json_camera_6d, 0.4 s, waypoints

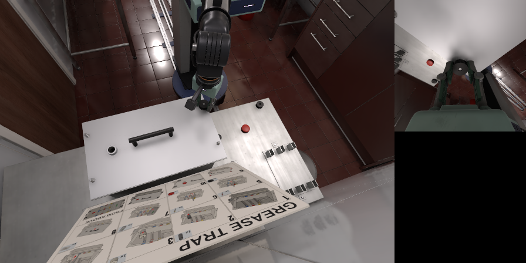R 22 -91 660, -6 42 91, -89 -43 14, 32. Camera 767, 6 -42 -91
{"arm": {"position": [0.022, -0.091, 0.660], "rotation": [-0.452, 0.800, -0.395, -0.890, -0.434, 0.141], "gripper": 0.032}}

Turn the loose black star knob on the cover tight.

{"arm": {"position": [0.022, -0.091, 0.660], "rotation": [-0.986, 0.120, -0.118, -0.158, -0.901, 0.404], "gripper": 0.001}}
